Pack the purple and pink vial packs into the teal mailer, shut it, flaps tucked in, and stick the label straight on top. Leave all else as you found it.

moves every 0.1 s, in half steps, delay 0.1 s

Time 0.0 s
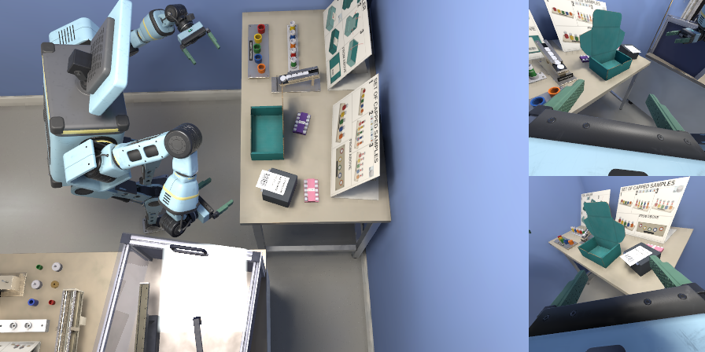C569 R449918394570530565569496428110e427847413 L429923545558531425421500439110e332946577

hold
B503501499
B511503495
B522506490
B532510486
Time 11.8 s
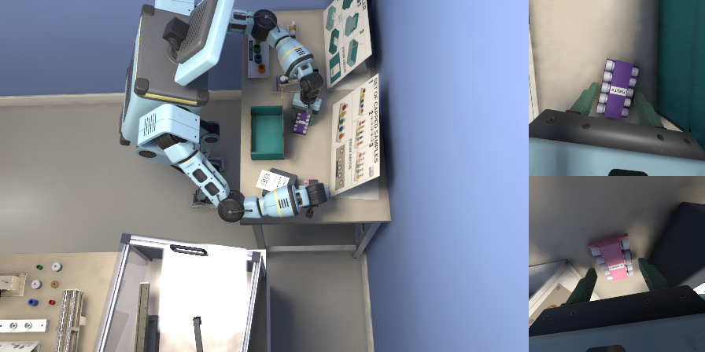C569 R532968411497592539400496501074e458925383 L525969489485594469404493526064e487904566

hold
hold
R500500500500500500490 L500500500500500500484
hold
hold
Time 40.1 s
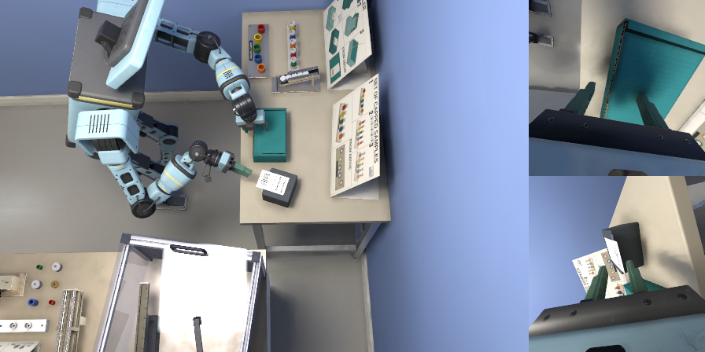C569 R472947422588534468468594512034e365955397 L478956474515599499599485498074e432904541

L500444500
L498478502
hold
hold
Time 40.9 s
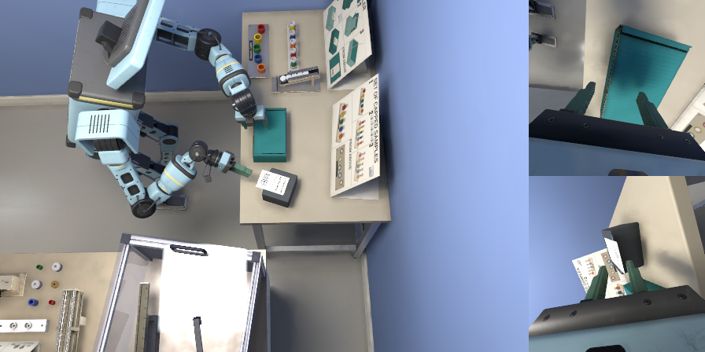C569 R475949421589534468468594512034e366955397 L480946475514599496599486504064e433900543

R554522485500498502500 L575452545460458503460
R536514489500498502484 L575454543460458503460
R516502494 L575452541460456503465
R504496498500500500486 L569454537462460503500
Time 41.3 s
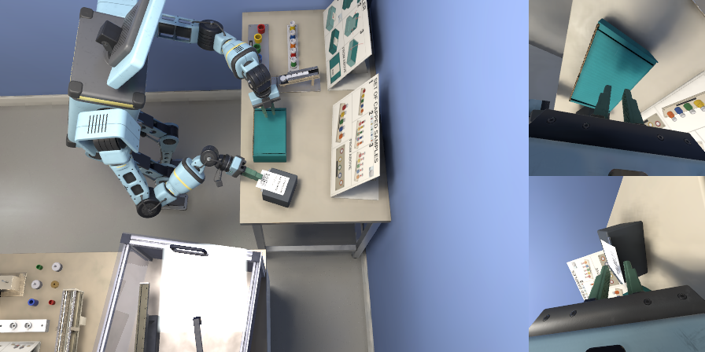C569 R483952419589535469467594511018e371954397 L496936485517595472592495538007e435899554

R500494500 L542470523478476500500
R500494500500500500488 L514490508492492500500
hold
R500496498 L500502500
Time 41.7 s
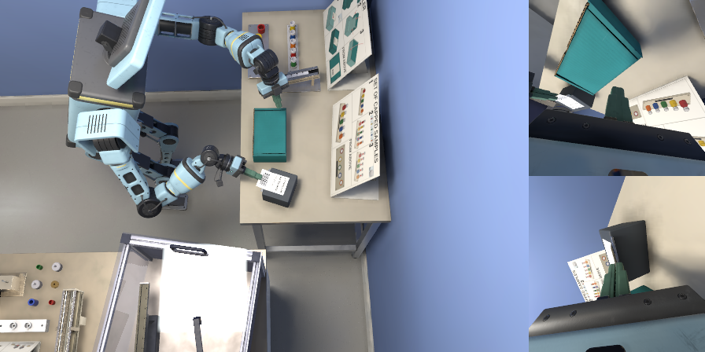C569 R483950419589534469467594511000e372953397 L502932488520591464588500548000e435899557

R502480498
R504458498
R504438498
R502430502500498500500
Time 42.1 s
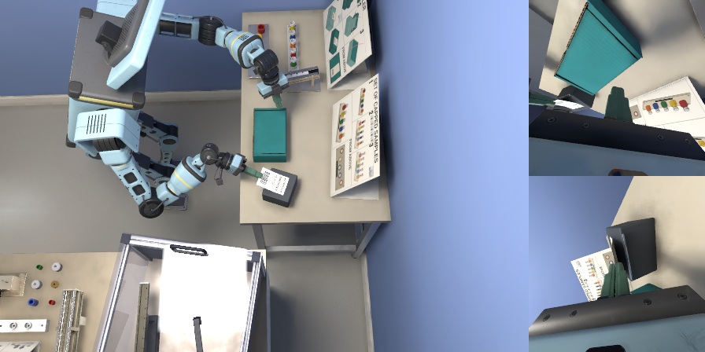C569 R484944418588535469467594511000e374953396 L502932488520591464588500548000e435899557

R500430524500494500500
R501438550500492500500
R501464578500488500500
R502486596500484500500
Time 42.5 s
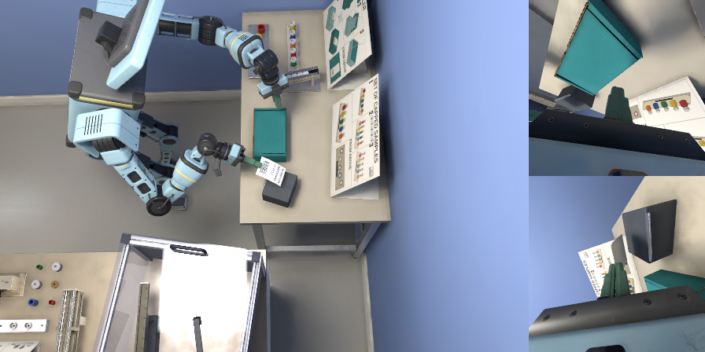C569 R484930428590535474467594509000e384951400 L502932488520591465588500548000e435899557

R502498606500482498500
R502500606500480498500
R500504606500480500500
R500512604502482500500
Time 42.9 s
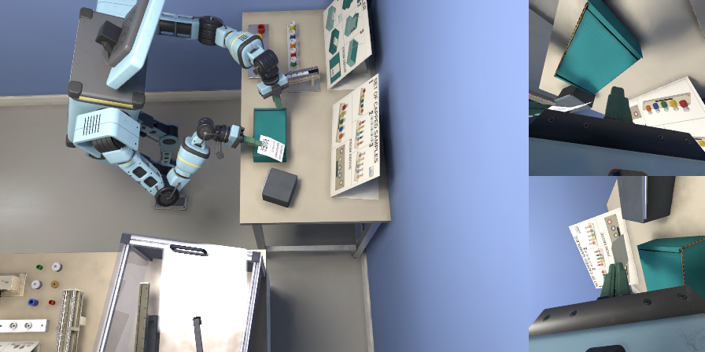C569 R484930448593534485466594505000e388952408 L502932488520591465588500548000e435899557

R502526600502482500500
R502538588500482500500
R499528554500488500500
hold
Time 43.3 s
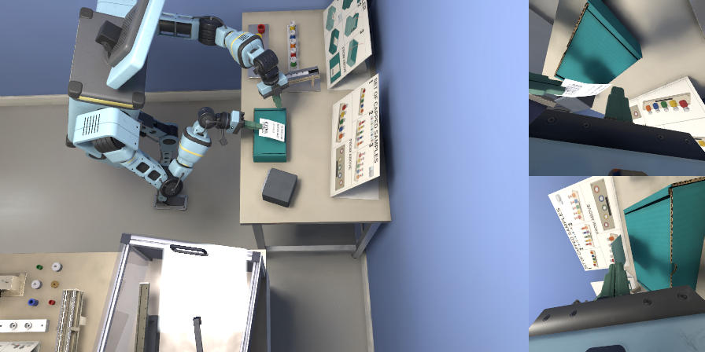C569 R484936469594534498466594501000e389954418 L502932488520591465588500548000e435899557

hold
hold
hold
hold
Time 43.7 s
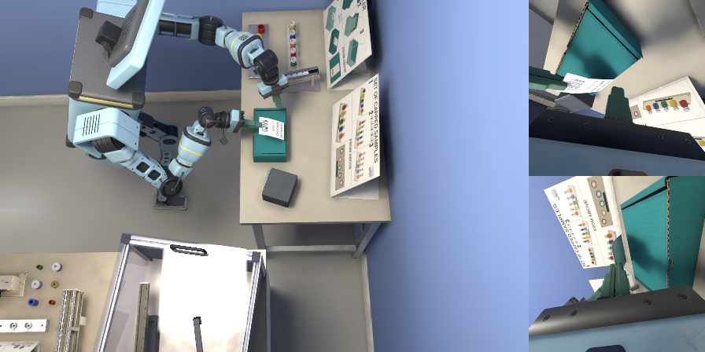C569 R484936469594534498466594501000e389954418 L502932488520591464588500548000e435899557

R498520498 L501518464500498500500
R494540494500498500500 L503534428
R490546494 L500542410
R486540496 L503544418500498498500
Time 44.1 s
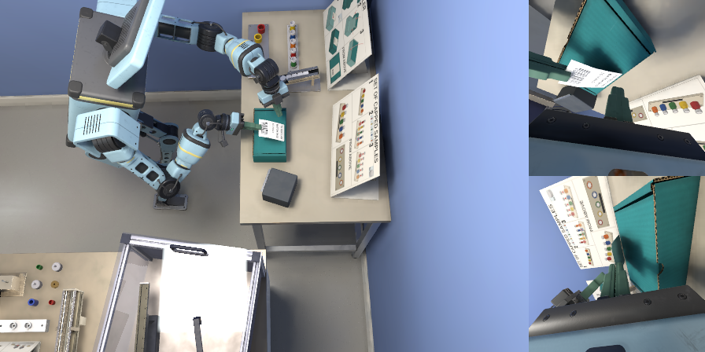C569 R483942468594535499465594501000e387955417 L502937478520591465587500549000e435899550

R486538500 L501560442
R488534500 L501574470
R494522502 L502566488
R498506500500500500513 L502546496
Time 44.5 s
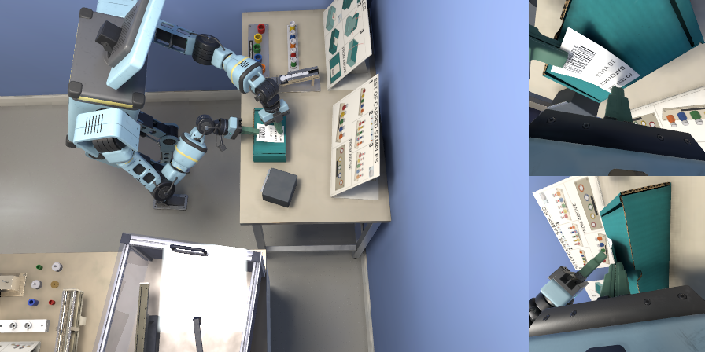C569 R480950468594534499466594500000e381957415 L502952467520591465587500550000e431901534

L500522500500500500500
R500500500
hold
hold
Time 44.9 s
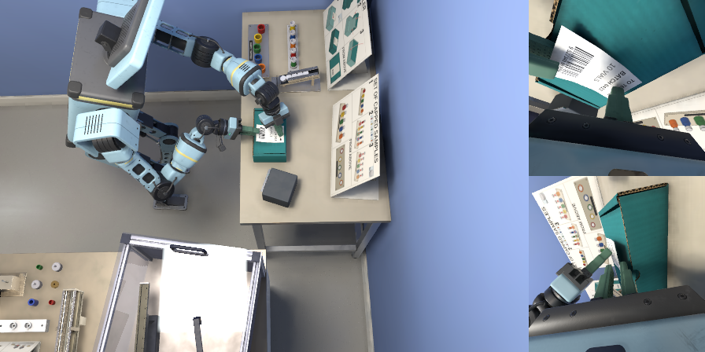C569 R480950468594534499466594500013e381957415 L502953467521591464587499549000e431901534

hold
hold
hold
hold
R502500500
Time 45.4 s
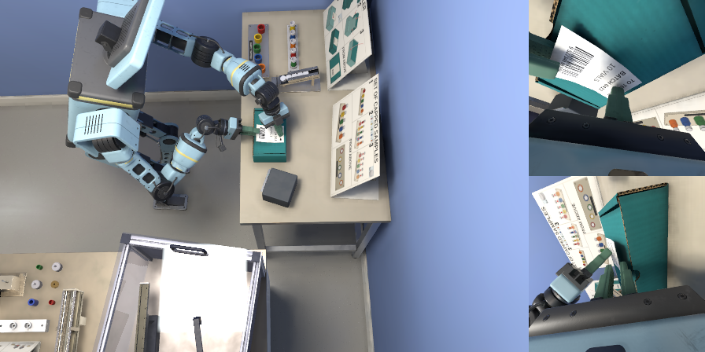C569 R480950468594534499466594500013e381957415 L502954467521591464587499549000e431901534

hold
R502500500
hold
hold
R488498500
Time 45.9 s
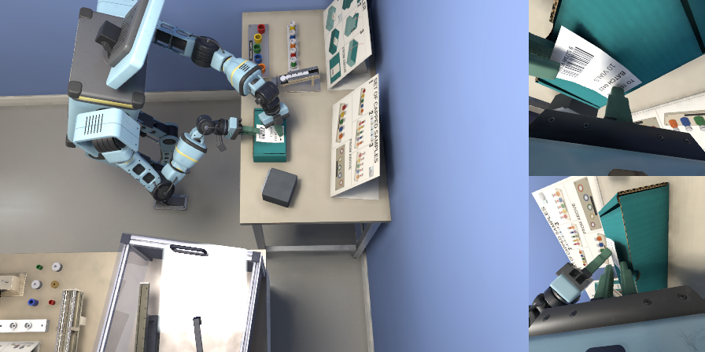C569 R480950468594534499466594500013e381957415 L502954467521591464587499549000e431901534

R472496499500500500503
R456494499
R450488495500500500510
R463468469
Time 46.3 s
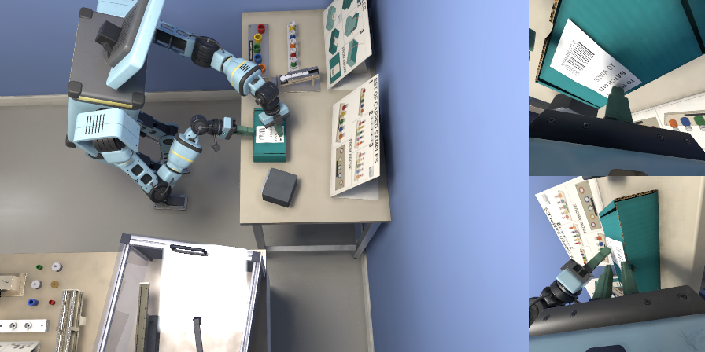C569 R473948468594534500466594500023e377958414 L502954467521591464587499549000e431901534

R481450440498500500507 L500508500
R497450422e505476432 L498492500
R506460416500500500506e503470424 L494476500
R513470418 L472478501
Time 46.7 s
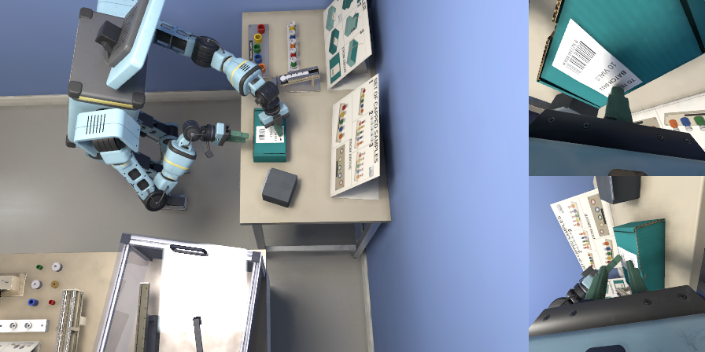C569 R470938453594535499465594500039e375954400 L502951467520591465587500550000e431901535

R515480424 L444494501
R519484422500500500505 L446514505e497548544
R522484416 L474530502
R519488430 L492534498
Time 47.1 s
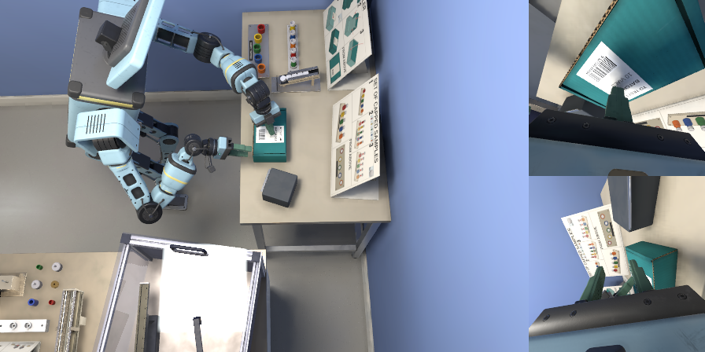C569 R474934435594535500465594500044e373946385 L493953467521591465587500550000e430909543

R509494466
L498502500
R500500500 L496484500
L480476498e490524496
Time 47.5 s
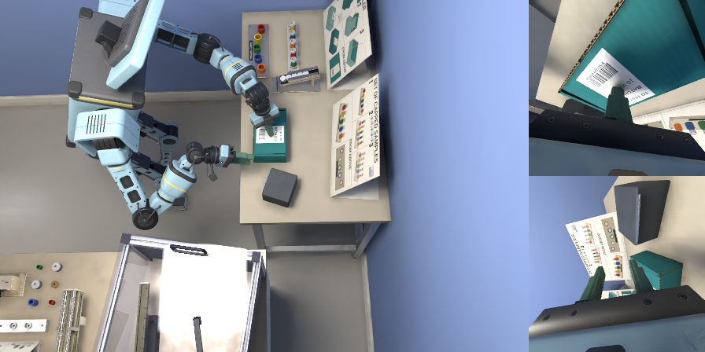C569 R475933431594535500465594500044e372944382 L493954467520591465587500550000e430909543

L454484499e468568491
L444506501e458584489
L466524503e468556493
L488534500
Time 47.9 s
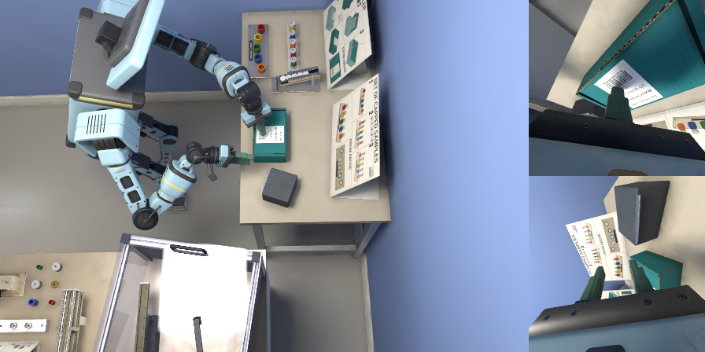C569 R475933431594535500465594500044e372944382 L484952467520591465587500550000e425920542

L498522500
L498500502
L498460510
L500422526500500500515e514482510
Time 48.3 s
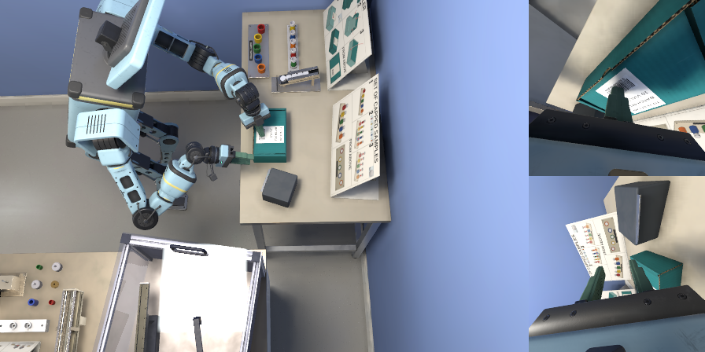C569 R475933431594535500465594500044e372944382 L483951468520591465587500550000e424922543

L501420558500500500500e513490532
L500444588500500502521
L502456602
L502458602500500500513
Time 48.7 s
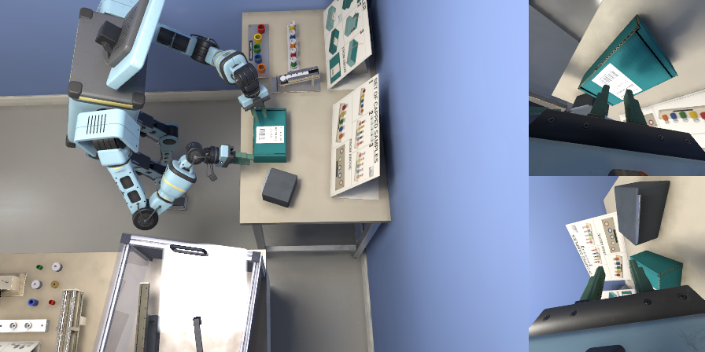C569 R475933431594535500465594500044e372944382 L484938482520591465587500550027e425921549

L500458602
L500462590
L501480550
L500494514
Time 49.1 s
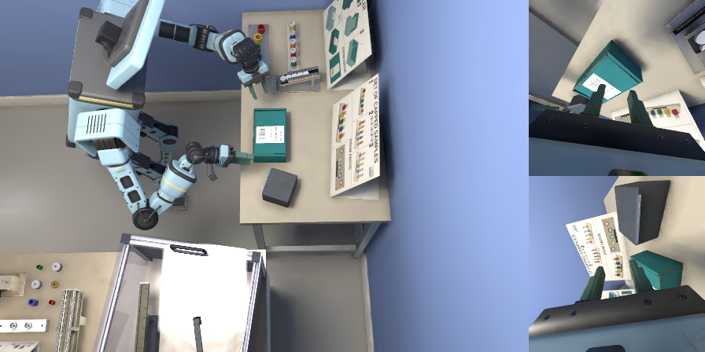C569 R475933431594534500466594500044e372944382 L484929502521591464587499550040e426921565

hold
L500500500
hold
hold
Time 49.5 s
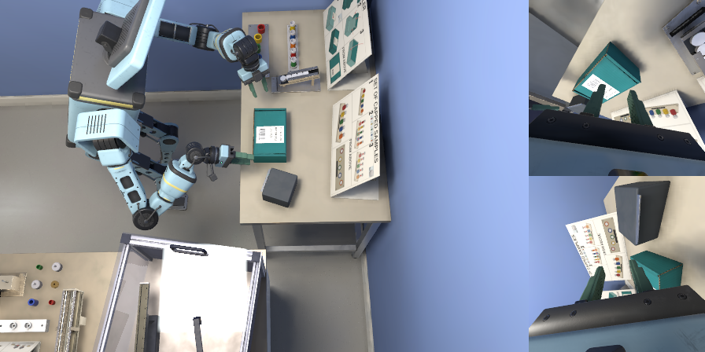C569 R475933431594535499465594500044e372944382 L484929502521591465587500550040e426921565

hold
R500502502 L502502500
hold
hold
hold
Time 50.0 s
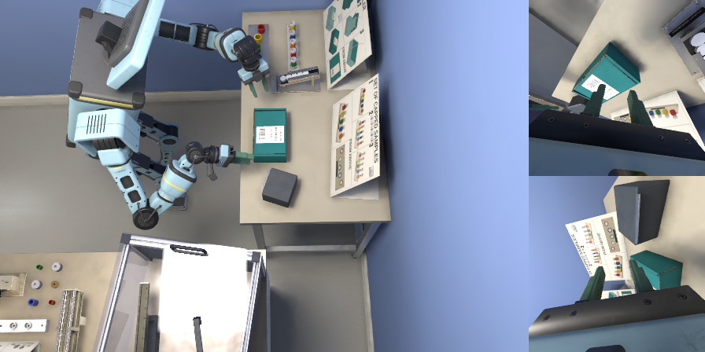C569 R475933431594535500465594500044e372944382 L484930502521591465587500550040e426921565

hold
hold
hold
hold
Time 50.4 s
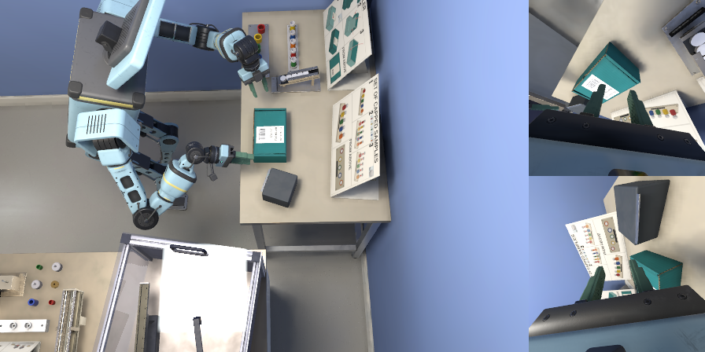C569 R475933431594535500465594500044e372944382 L484930502521591465587500550040e426921565

hold
hold
hold
hold
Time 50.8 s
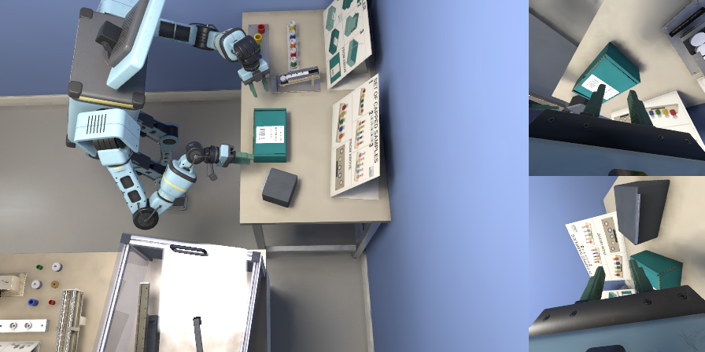C569 R475933431594535500465594500044e372944382 L484929502521591465587500550040e426921565

done
